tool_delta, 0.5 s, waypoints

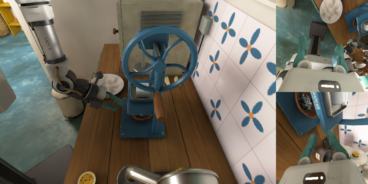R -81 431 381, 77 64 6, 64 -77 2, 24. L -273 110 694, 0 100 0, 70 0 -72, 72. Camera 605, 0 69 72, 100 0 0

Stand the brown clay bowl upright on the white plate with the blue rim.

R568448560523497501500 L500500500500500500500
